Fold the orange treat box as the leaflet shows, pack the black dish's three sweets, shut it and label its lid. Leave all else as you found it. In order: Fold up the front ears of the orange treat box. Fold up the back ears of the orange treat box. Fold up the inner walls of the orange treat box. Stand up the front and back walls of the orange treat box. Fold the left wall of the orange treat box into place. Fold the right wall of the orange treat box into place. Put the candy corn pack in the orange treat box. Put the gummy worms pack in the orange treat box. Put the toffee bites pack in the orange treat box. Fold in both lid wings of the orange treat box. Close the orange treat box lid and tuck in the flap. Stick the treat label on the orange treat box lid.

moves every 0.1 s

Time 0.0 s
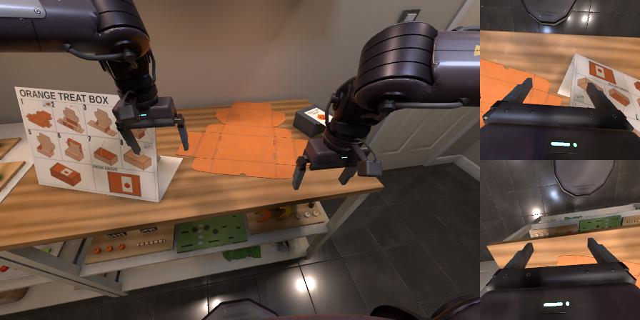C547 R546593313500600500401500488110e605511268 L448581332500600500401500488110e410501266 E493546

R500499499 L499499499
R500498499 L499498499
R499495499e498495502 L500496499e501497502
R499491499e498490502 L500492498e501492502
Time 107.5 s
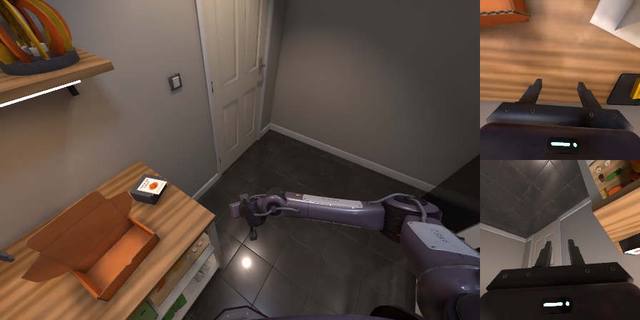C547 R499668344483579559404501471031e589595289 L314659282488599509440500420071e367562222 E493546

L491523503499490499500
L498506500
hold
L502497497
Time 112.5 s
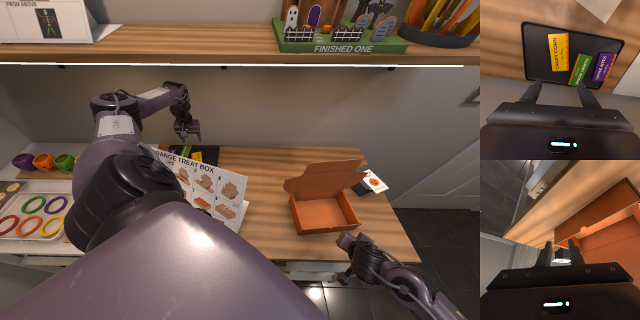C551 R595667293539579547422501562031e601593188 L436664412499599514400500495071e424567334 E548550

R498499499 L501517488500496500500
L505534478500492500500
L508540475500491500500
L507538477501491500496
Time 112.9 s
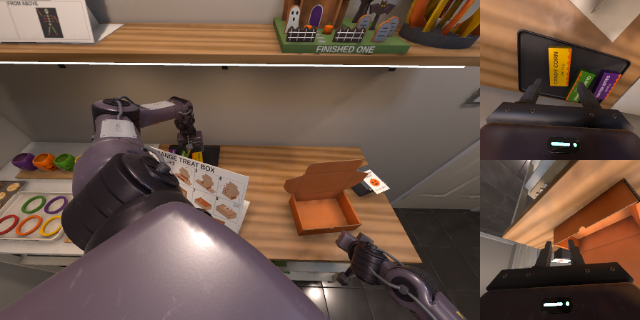C551 R595666293539579547422501562031e602593188 L439678404498599513401500484071e424570333 E548550

L505539482501494500500
L502538490500497499500
L501531495
L500520498
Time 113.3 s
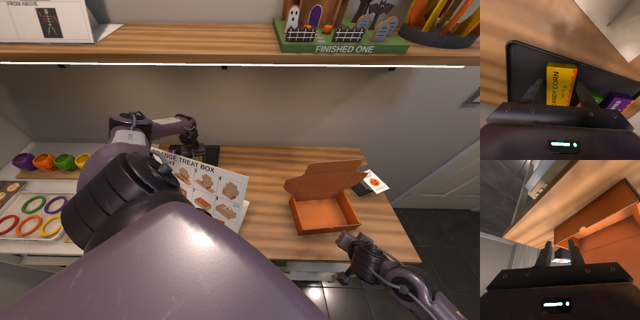C551 R595667293539579547422501562031e601593188 L440693401498599513402501480067e428579332 E548550

L500508498
hold
L500498498
L500498498501500500496
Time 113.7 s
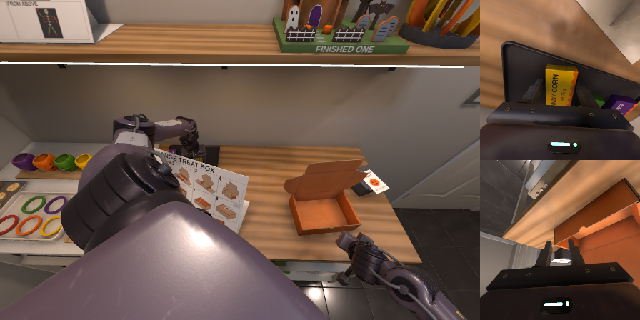C551 R595667293539579547422501562031e601593188 L440695401498599513402501480067e429581332 E548550

hold
L499498499500500500496
hold
L500499498500500500496
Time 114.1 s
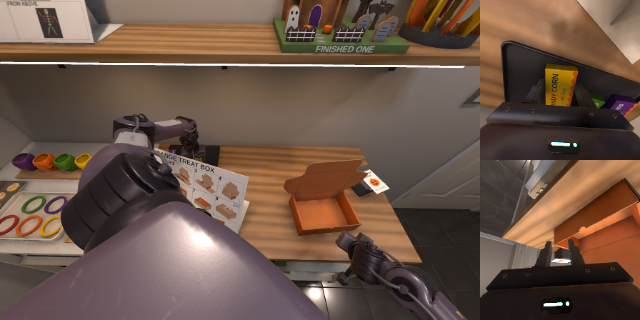C551 R595667293539579547422501562031e602593188 L440695401498599514402501480055e429581332 E548550

hold
L501498498500500500496
L500498498
L500498498500500500496
hold
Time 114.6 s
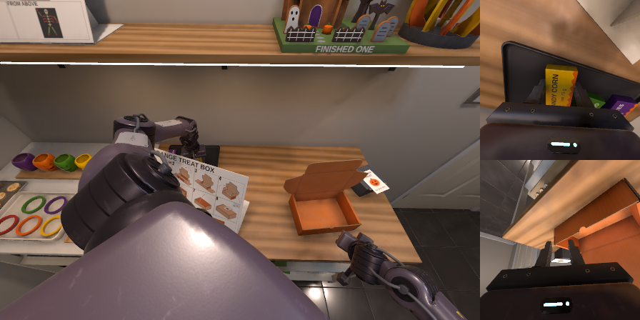C551 R595667293539579547422501562031e601593188 L440695401498599513402500480054e429581332 E548550

hold
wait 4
L500475498
L499454501501501500500
L495447509500504501500
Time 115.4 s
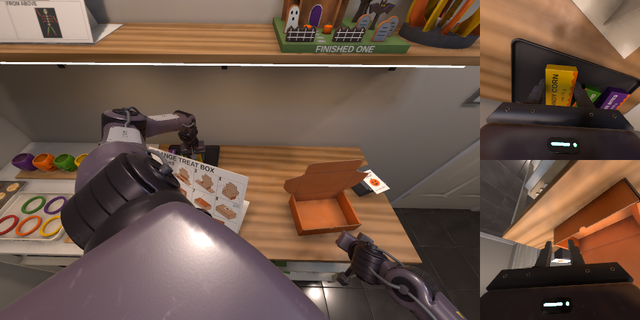C551 R595667293539579547422501562031e601593187 L440685401498599514402500480054e424574331 E548550

L494451517500508500500
L493454524500510500500
L493459525500510500500
L496475515500506500500
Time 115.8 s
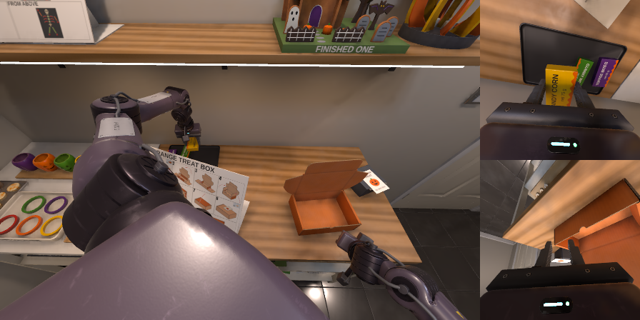C551 R595667293539579547422501562031e602593188 L437666412500599514400500494054e425569334 E548550

L499491503
hold
hold
hold
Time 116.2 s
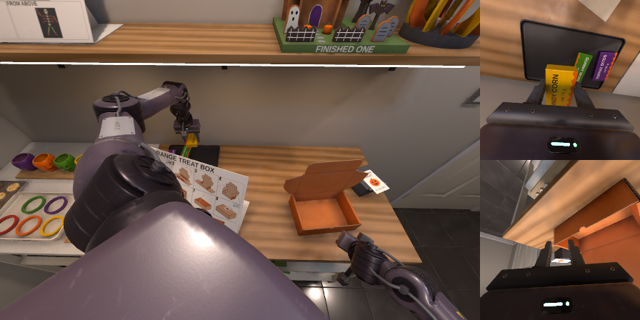C551 R595666293539579547422501562031e602593188 L437664413500599514400500495054e426569334 E548550

hold
B501498500
B504491500
B508482500
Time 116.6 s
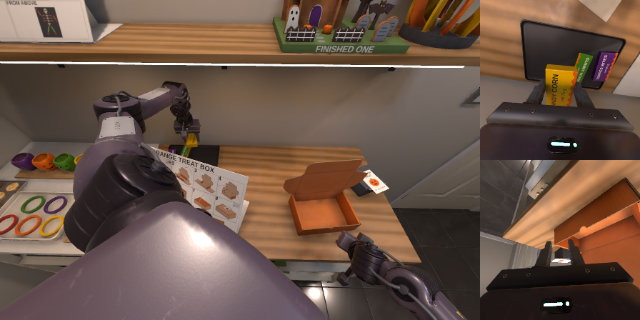C551 R596666293539579547422501562031e603593187 L438664413500599514400501495054e427569334 E548550

B513474500
B517466500
B520458500
L501498497 B523451500
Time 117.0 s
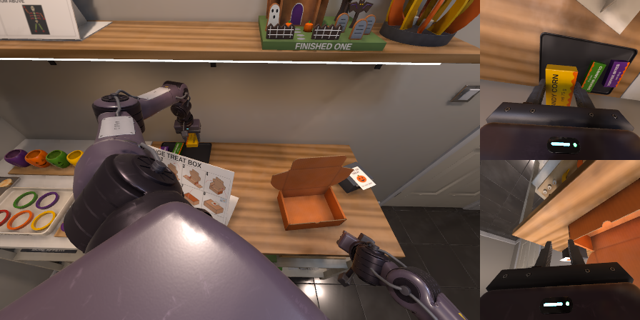C551 R596667292539579547422501562031e603593187 L438664413500599514400500495054e427568334 E548550

B526446499
B527443500
B528441500
B529440500
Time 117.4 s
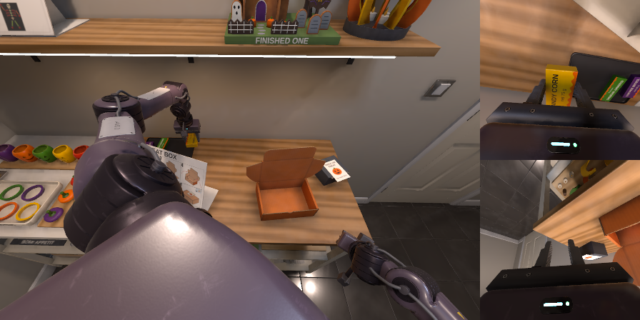C551 R595667293539579547422501562031e605593186 L437664413500599514400500495054e429568333 E548550

B529440500
B528441500
B527444500
B525448500
